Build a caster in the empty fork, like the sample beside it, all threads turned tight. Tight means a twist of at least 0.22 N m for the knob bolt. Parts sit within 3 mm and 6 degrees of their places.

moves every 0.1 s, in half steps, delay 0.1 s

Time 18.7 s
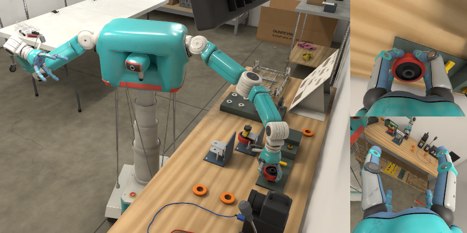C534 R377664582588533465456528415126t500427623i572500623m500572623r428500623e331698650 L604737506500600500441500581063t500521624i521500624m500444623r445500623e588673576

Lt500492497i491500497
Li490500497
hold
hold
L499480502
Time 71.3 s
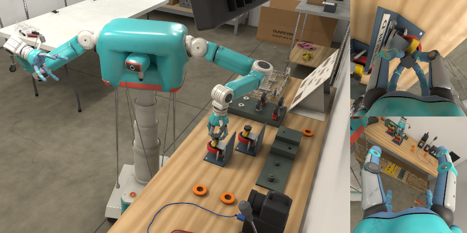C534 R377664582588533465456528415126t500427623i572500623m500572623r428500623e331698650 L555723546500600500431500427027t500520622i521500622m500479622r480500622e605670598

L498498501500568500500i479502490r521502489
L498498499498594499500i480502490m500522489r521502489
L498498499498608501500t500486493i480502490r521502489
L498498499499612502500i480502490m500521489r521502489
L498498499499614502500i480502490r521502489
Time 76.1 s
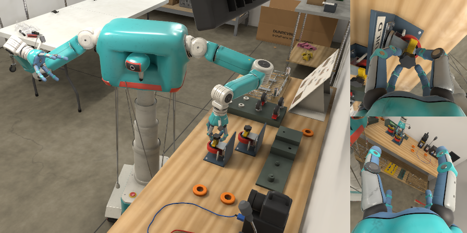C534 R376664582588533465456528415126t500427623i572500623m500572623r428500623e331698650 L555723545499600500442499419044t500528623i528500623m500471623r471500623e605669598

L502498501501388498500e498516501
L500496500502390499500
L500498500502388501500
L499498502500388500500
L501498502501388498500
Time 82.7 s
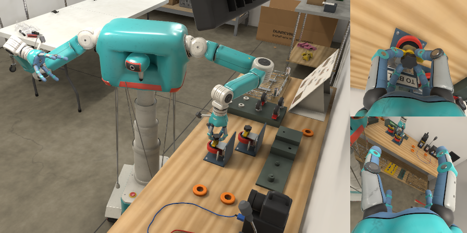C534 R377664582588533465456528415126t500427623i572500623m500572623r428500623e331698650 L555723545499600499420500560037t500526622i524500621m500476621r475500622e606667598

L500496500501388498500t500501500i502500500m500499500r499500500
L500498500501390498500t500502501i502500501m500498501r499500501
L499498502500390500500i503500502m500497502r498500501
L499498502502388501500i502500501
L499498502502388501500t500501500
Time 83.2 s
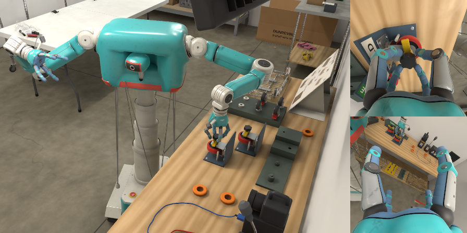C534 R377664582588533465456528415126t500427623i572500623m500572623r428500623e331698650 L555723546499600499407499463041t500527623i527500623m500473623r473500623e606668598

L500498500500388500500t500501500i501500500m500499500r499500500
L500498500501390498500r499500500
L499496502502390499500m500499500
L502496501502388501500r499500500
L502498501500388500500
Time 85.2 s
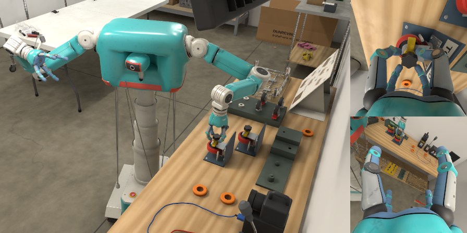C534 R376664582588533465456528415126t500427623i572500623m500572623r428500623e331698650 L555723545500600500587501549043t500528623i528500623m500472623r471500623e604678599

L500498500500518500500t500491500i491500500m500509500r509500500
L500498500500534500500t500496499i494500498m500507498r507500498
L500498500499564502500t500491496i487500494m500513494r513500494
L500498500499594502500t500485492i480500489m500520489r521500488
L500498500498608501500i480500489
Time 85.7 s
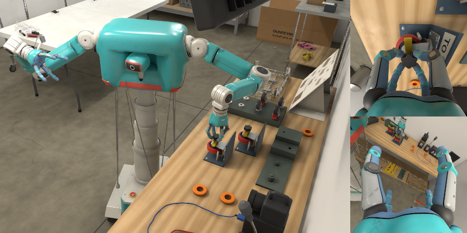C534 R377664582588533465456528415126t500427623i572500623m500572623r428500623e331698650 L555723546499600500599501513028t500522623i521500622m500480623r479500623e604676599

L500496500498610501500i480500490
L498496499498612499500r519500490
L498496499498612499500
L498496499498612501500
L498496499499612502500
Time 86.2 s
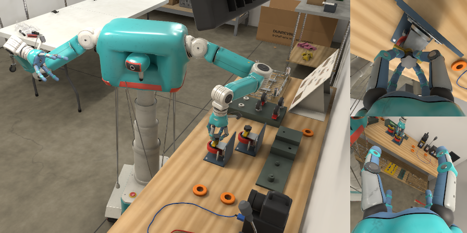C534 R377664582588533465456528415126t500427623i572500623m500572623r428500623e331698650 L555723546500600500571500429027t500521622i521500622m500480622r480500622e605673598

L498496499498612501500
L498496499498610501500
L498496499498610501500
L498496499499612502500
L496496499499612502500
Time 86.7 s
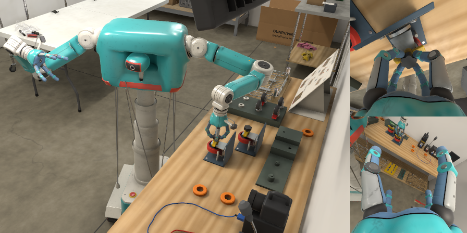C534 R377664582588533465456528415126t500427623i572500623m500572623r428500623e331698650 L555724546500600500467500406027t500521622i521500622m500480622r479500622e606669598

L496496499498612501500
L496496499498612501500
L496496501498612501500
L496496501499612502500
L496496501499612502500
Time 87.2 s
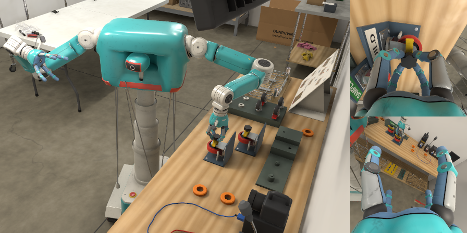C534 R377664582588533465456528415126t500427623i572500623m500572623r428500623e331698650 L555724546500600499402500479027t500521622i520500622m500480622r479500622e606667598

L498496501499610502500
L498496501499612502500
L498496501499612502500
L498496501499612502500i481501490r519501490
L498496501498612501500i481501490r520501490
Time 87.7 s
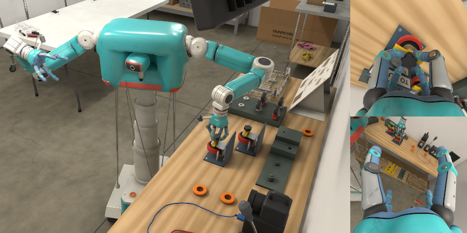C534 R377664582588533465456528415126t500427623i572500623m500572623r428500623e331698650 L555724545499600500431500573027t500521622i520500622m500480622r479500622e606665597

L498496501498612499500i481501490r520501490
L498496501500610500500i481501490r520501490
L498496501500610500500i481502490r519502490
L499496502499612502500i481502491r520502490
L499496502499604502500t500486493i481502491r520502490
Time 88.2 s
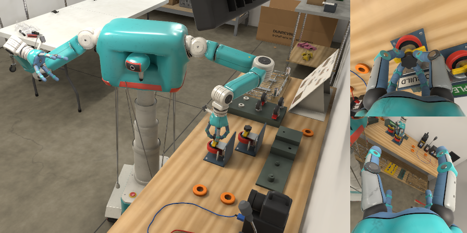C534 R377664582588533465456528415126t500427623i572500623m500572623r428500623e331698650 L555724545500600500516500599027t500521622i520500622m500480622r479500622e606664597

L499496502500566500500i481502491r519502490
Li481502490r519502490
L499496502500504500500i481502490r519502490
Li481502490r519502490
Lt500489495i485502493m500514493r515502493
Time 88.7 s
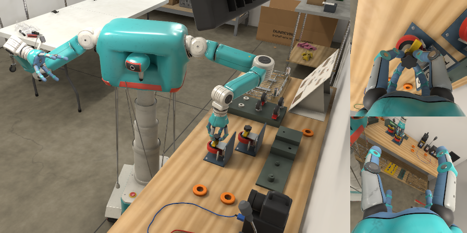C534 R377664582588533465456528415126t500427623i572500623m500572623r428500623e331698650 L555724545499600500562500579027t500521622i520500622m500480622r479500622e606663597

L499496502500498500500t500496498i495501498m500505498r505501498
L499496502500494500500t500501500i501500500m500499500r499500500
L499496502500482500500t500502500i502500500m500498500r498500500
L501496502500466500500t500503500i503500500m500497500r497500500
L501498502500436500500t500504500i504500500m500496500r497500500
L502498501500406500500t500503500r497500500
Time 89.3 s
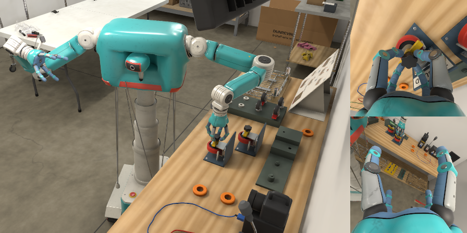C534 R376664582588533465456528415126t500427623i572500623m500572623r428500623e331698650 L555723546499600500545501589034t500524623i524500622m500477622r475500623e606663597

L500498500502392499500
L500498500502388499500t500501500i502500500m500497500
L499498502500388500500t500502500r498500500
L499498502500390500500i502500500m500497500e501514504
L500496500500390500500i502500501
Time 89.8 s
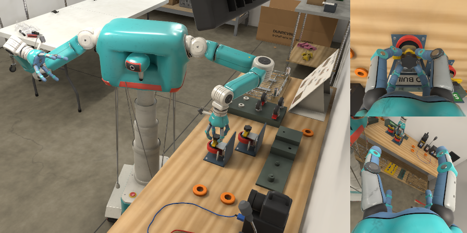C534 R376664582588533465456528415126t500427623i572500623m500572623r428500623e331698650 L555724546499600499450500587041t500528623i527500622m500473622r472500623e606665597

L500498500502388499500m500499501
L502498501502388499500
L499498502500390500500
L499498502500390500500
L499498502500388500500
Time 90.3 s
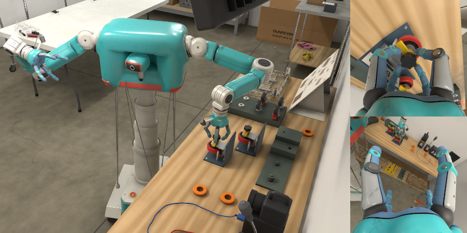C534 R377664582588533465456528415126t500427623i572500623m500572623r428500623e331698650 L555723546499600499400499503044t500528623i529500623m500472623r472500623e606667598

L502498501502388499500
L500498500502390499500
L500496500500390500500
L499496502500388500500
L499498502502388501500
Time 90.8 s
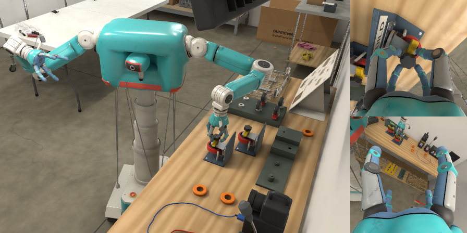C534 R376664582588533465456528415126t500427623i572500623m500572623r428500623e331698650 L555723545499600499446499416043t500528623i529500623m500472623r472500623e606669598

L499498502502388499500
L502498501501390498500
L500498500501390498500
L499498502502388501500
L499498502502388501500e497518503
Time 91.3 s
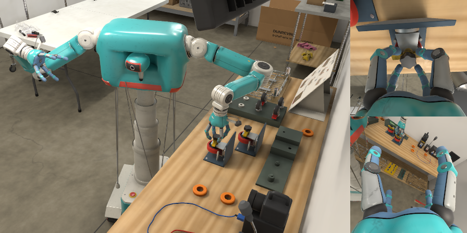C534 R376664582588533465456528415126t500427623i572500623m500572623r428500623e331698650 L555724545500600500543500410043t500528623i529500623m500472623r472500623e605672598

L502498501501390498500
L500498500501390498500
L500496500500388500500
L499496502502388501500
L499498502502390501500
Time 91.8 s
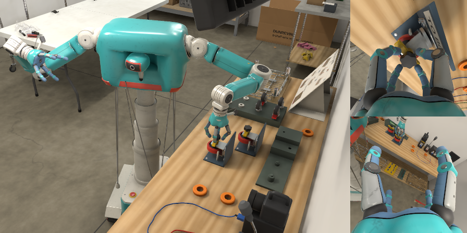C534 R376664582588533465456528415126t500427623i572500623m500572623r428500623e331698651 L555723545499600499600501491043t500528623i529500623m500472623r472500623e604676599

L499498502502396501500
L500498500500434500500
L500498500500476500500
hold
hold
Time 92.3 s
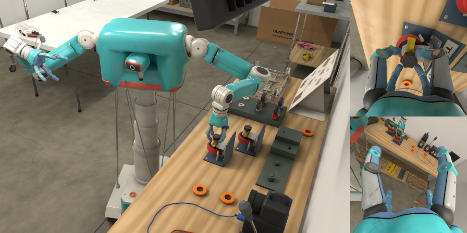C534 R376664582588533465456528415126t500427623i572500623m500572623r428500623e331698651 L555724546499600500588501548043t500528623i529500623m500472623r472500623e604678599

L499498502500502500500t500493501i491500500m500509500r508500501
L499498502500506500500t500489501i488500500m500512500r511500501
L502498501500518500500t500493500i493500499m500504499r507500500
L500496500498534499500t500497498i494500497m500506497r506500497
L500498500498566499500t500492494i488500493m500514492r512500492
L500498500498594499500t500491495i486500493m500516493r514500493
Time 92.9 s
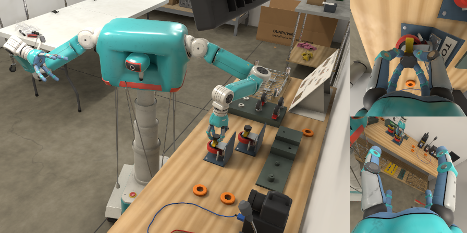C534 R377664582588533465456528415126t500427623i572500623m500572623r428500623e331698650 L555724546499600500593501536031t500523624i521500623m500478623r478500624e604677599

L500496500500608500500m500514494r513500494
L500494500500610500500t500491496i486500494m500514494r513500494
L500494500498610501500i487500494m500513494r512500494
L500494500498612501500i486500494m500514494r513500494
L500494500498612501500t500489495i484500492m500516492r515500492
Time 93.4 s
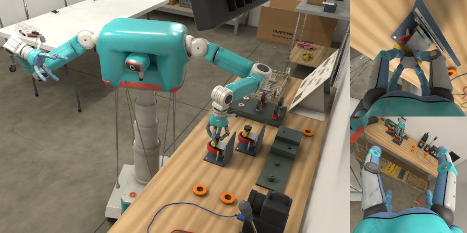C534 R377664582588533465456528415126t500427623i572500623m500572623r428500623e331698650 L555724546499600500578500437029t500522622i520500622m500480622r479500622e605673598

L500494500498610501500t500492496i487500494m500513494r512500494
L500494500498610501500t500490496i485500493m500515493r514500493
L498494499498612499500t500489495i483500492m500517492r516500492
L498494499498612499500t500490496i485500493m500515493r514500493
L498494499498612501500t500489495i483500492m500518492r516500492
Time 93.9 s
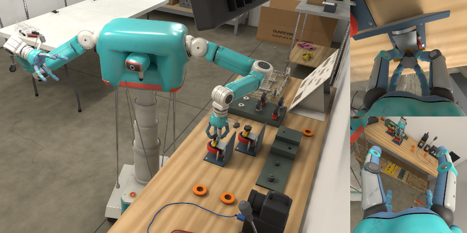C534 R377664582588533465456528415126t500427623i572500623m500572623r428500623e331698650 L555724546500600500497500400029t500522622i520500622m500480622r479500622e605670598

L498494499499612502500t500487494i481500490m500520490r519500491
L498494499499612502500
L498494499498610501500
L498494501498610501500
L498494501499612502500
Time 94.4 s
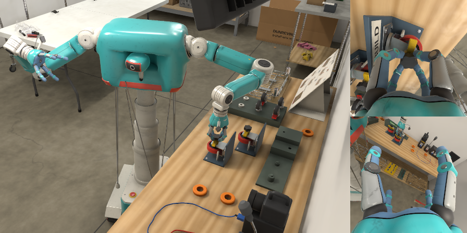C534 R377664582588533465456528415126t500427623i572500623m500572623r428500623e331698650 L555724546500600500413500450028t500522622i520500622m500480622r479500622e606667598

L498494501499612502500
L498494501498612501500
L498494501498612501500
L498494501499612502500
L498494501499610502500
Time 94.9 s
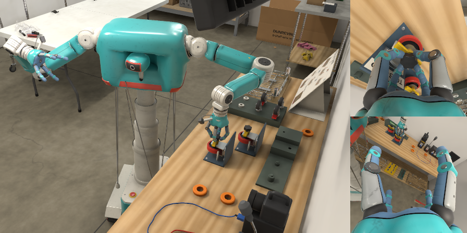C534 R377664582588533465456528415126t500427623i572500623m500572623r428500623e331698650 L555724545500600499412500548028t500522622i520500622m500480622r479500622e606665598

L498494501500610500500
L498494501500612500500
L499494502499612502500
L499494502499612502500
L499494502498610501500t500490495i485500493m500516492r515500492
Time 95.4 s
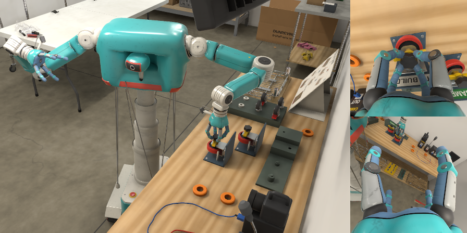C534 R377664582588533465456528415126t500427623i572500623m500572623r428500623e331698650 L555724545499600500495500600028t500522622i520500622m500480622r479500622e606664597

L499494502498604499500t500492497i488500495m500513495r512500495
L499494502500566500500m500513494
hold
L499496502500504500500r512501494
hold
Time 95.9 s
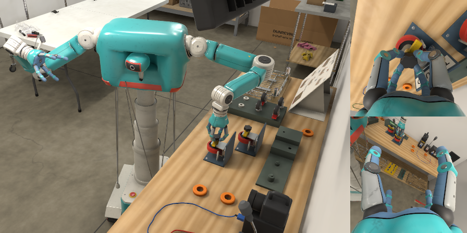C534 R377664582588533465456528415126t500427623i572500623m500572623r428500623e331698650 L555724545499600500561501579029t500522623i520500622m500480622r479500622e606663597

Lt500493497i491500496m500510496r509500496
L501496502500498500500t500498499i497500499m500503499r503500499
L501496502500494500500t500501500i501500500m500499500r499500500
L501496502500482500500t500502500i502500500m500498500r498500500
L501496502500466500500t500503500i503500500m500497500r497500500
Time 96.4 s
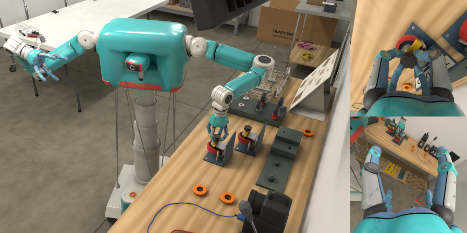C534 R376664582588533465456528415126t500427623i572500623m500572623r428500623e331698651 L555724545500600499560501580031t500523623i521500622m500479623r478500623e606663597

L499496502502434501500t500504500i504500500m500497500r496500500
L499498502502406501500
L501498502502392499500t500501500m500499499
L502498501501390498500t500501500i502500500m500497500r498500500e499514502
L500498500500388500500i502500500
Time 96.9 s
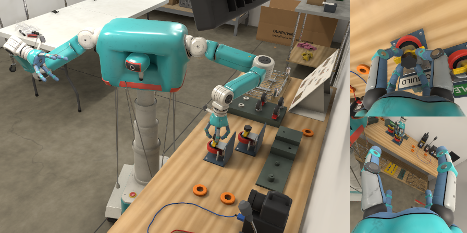C534 R377664582588533465456528415126t500427623i572500623m500572623r428500623e331698651 L555724546500600500488500599039t500527623i526500623m500475622r474500623e606664597

L499498502500388500500i502500500r498500500
L499498502502390501500
L500498500502390501500m500499500
L500498500501388498500
L500498500501388498500i501500500
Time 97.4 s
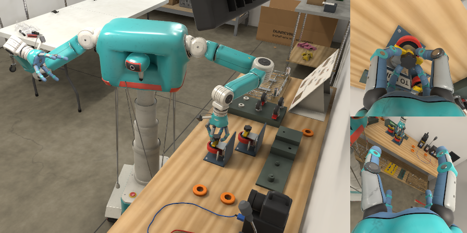C534 R376664582588533465456528415126t500427623i572500623m500572623r428500623e331698650 L555724546499600500409499541042t500528623i528500623m500472623r472500623e606666598

L499496502500390500500
L501496502502390501500t500501500
L501498502502390501500
L500498500502388499500
L500498500501388498500
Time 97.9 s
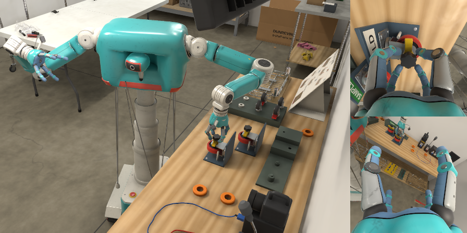C534 R376664582588533465456528415126t500427623i572500623m500572623r428500623e331698650 L555724546499600500412499453043t500529623i529500623m500472623r471500623e606668598

L500496500500390500500
L499498502500390500500
L499498502502388499500
L500498500502388499500
L500498500500390500500
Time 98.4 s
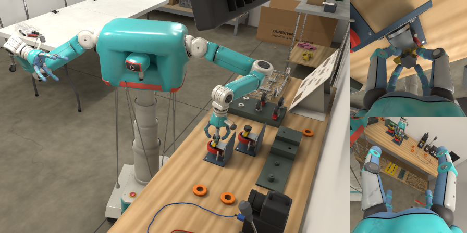C534 R377664582588533465456528415126t500427623i572500623m500572623r428500623e331698650 L555724546499600500495500400044t500529623i529500623m500472623r471500623e605670598

L499498502500390500500
L499496502502390501500
L500498500502388499500e498520501
L502498501502388499500
L499498502500390500500
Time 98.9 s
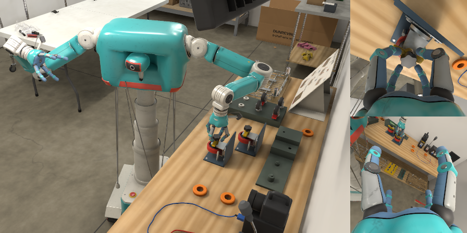C534 R376664582588533465456528415126t500427623i572500623m500572623r428500623e331698650 L555724546499600500582500443044t500529623i529500623m500472623r471500623e605673599

L499496502501390498500
L499498502502390499500
L500498500502396501500
L502498501500434500500
L502498501500474500500
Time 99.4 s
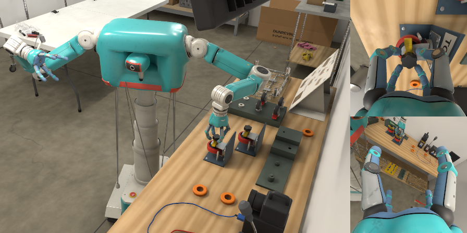C534 R376664582588533465456528415126t500427623i572500623m500572623r428500623e331698650 L555724546499600500592501539044t500529623i529500623m500472623r471500623e604677599

L499498502500496500500
hold
Lt500497500i497500500m500503500r503500500
L500496500500502500500t500489500i489500500m500511500r511500500
L500496500500506500500t500489500
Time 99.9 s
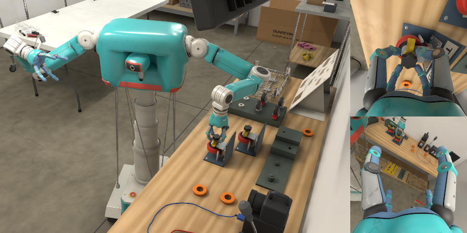C534 R376664582588533465456528415126t500427623i572500623m500572623r428500623e331698650 L555724546499600500587501549043t500528623i528500623m500472623r472500623e604678599

L500498500500518500500t500498499i497500499m500503499r503500499
L499498502500534500500t500496497i491500496m500508496r509500496
L499498502498566499500t500489494i483500491m500516491r517500491
L500498500498594501500t500486493i480500489m500520489r521500489
L500496500499608502500t500487494i481500491m500519491r520500490
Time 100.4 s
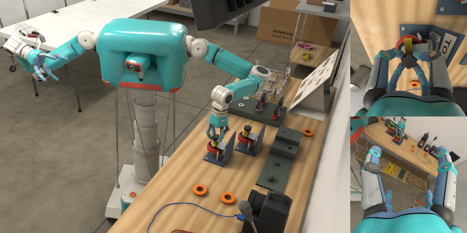C534 R377664582588533465456528415126t500427623i572500623m500572623r428500623e331698650 L555724546500600500599500513028t500521622i521500622m500480622r479500622e605676599

L500496500500612500500m500518491
L500496500498612499500
L500496500498610501500i481500491r519500491
L500496500498610501500
L500496500498612501500
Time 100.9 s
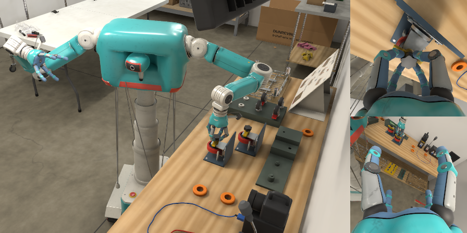C534 R377664582588533465456528415126t500427623i572500623m500572623r428500623e331698650 L555724546500600500571500430027t500521622i521500622m500480622r479500622e605673598

L500496500498612501500
L500496500499612502500
L499496502500612500500
L499496502498612499500
L498496501498612501500
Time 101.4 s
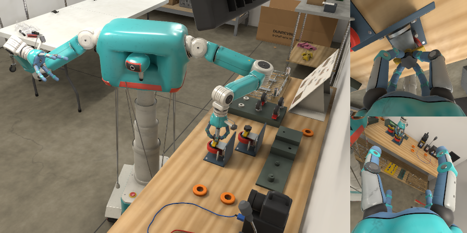C534 R377664582588533465456528415126t500427623i572500623m500572623r428500623e331698650 L555724546500600500477500403027t500521622i521500622m500480622r479500622e605669598

L498496501499610502500
L499496502499610502500
L499496502498612501500
L498496501498612501500
L499496502500612500500
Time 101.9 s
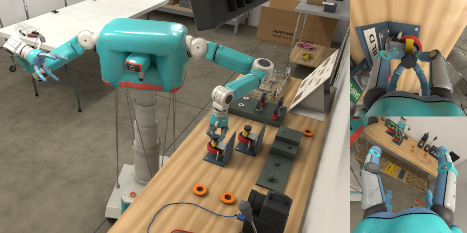C534 R377664582588533465456528415126t500427623i572500623m500572623r428500623e331698650 L555724546499600499405499469027t500521622i521500622m500480622r479500622e606667598

L499496502500612500500
L499496502500612500500
L499496502499610502500
L499496502499610502500
L499496502498612501500
